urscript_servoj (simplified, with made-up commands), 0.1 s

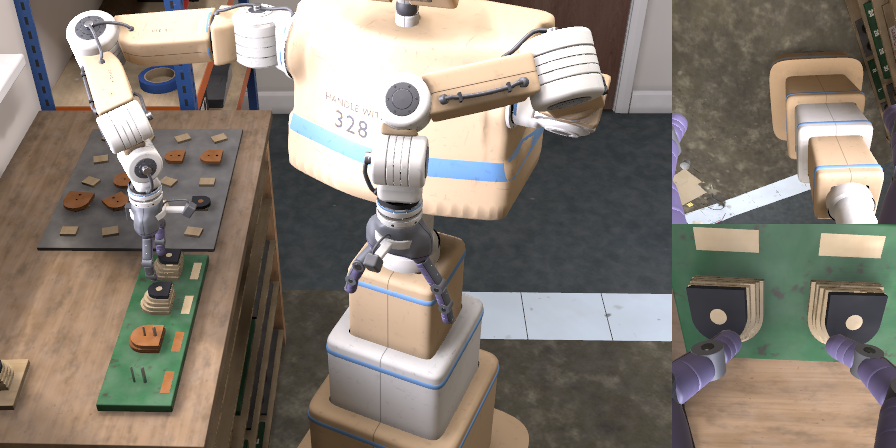R joints 92 69 -113 125 -72 -13 119, 266 -402 883, 0 -3 -100, 91 41 -1, 56, tips 0 -37 146, 0 36 147. L joints 131 11 -118 88 -72 40 -107, 412 161 1123, 0 0 -100, 0 -100 0, 126, tips 0 75 146, 0 -74 147. Torso joints 551. Base. Camera 1316 557 2022, -69 -38 -61, -46 89 -3
right: servoj([1.6106, 1.2087, -1.9800, 2.1733, -1.2645, -0.2252, 2.0801])
right: rq_move(141)
right: set_thumb([0.000, -0.037, 0.146])
right: set_index([0.000, 0.036, 0.147])
left: servoj([2.2851, 0.2002, -2.0630, 1.5437, -1.2644, 0.6939, -1.8629])
left: rq_move(0)
left: set_thumb([0.000, 0.075, 0.146])
left: set_index([0.000, -0.074, 0.147])
set_torso([0.551])
set_base([0.000, 0.000, 0.0000])

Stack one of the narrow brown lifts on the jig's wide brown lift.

right: servoj([1.5913, 1.4706, -1.9889, 2.3104, -1.2739, -0.2864, 1.9476])
right: rq_move(143)
right: set_index([0.000, 0.035, 0.147])
left: servoj([2.2847, 0.2012, -2.0633, 1.5446, -1.2640, 0.6924, -1.8628])
set_base([0.000, 0.000, -0.0001])
